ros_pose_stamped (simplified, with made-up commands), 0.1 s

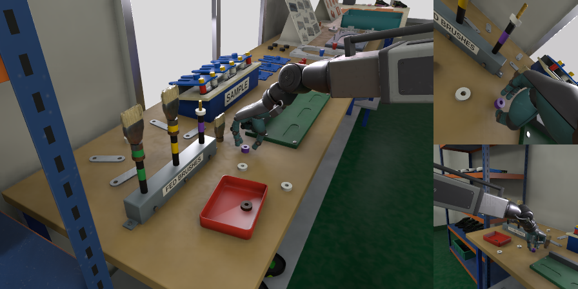R 669 -144 27, 0 0 -100, 100 0 0, 32, tips 15 24 122, 23 71 123, 6 71 123, -9 31 79, -18 32 70. Camera 382 533 480, 42 -74 -53, -87 -49 0
pose: {position: {x: 0.6689, y: -0.1445, z: 0.0275}, orientation: {x: -0.708, y: -0.706, z: -0.001, w: 0.001}}
gripper: {position: 0.0320}
thumb: {thumb_x: 0.0147, thumb_y: 0.0241, thumb_z: 0.1216}
index: {index_x: 0.0235, index_y: 0.0713, index_z: 0.1232}
middle: {middle_x: 0.0062, middle_y: 0.0708, middle_z: 0.1228}
ring: {ring_x: -0.0086, ring_y: 0.0315, ring_z: 0.0787}
little: {little_x: -0.0179, little_y: 0.0324, little_z: 0.0703}

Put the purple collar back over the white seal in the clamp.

pose: {position: {x: 0.6692, y: -0.1422, z: 0.0197}, orientation: {x: -0.708, y: -0.706, z: -0.001, w: 0.002}}
thumb: {thumb_x: 0.0149, thumb_y: 0.0241, thumb_z: 0.1216}
index: {index_x: 0.0234, index_y: 0.0712, index_z: 0.1232}
middle: {middle_x: 0.0063, middle_y: 0.0710, middle_z: 0.1229}
ring: {ring_x: -0.0084, ring_y: 0.0313, ring_z: 0.0785}
little: {little_x: -0.0176, little_y: 0.0326, little_z: 0.0706}
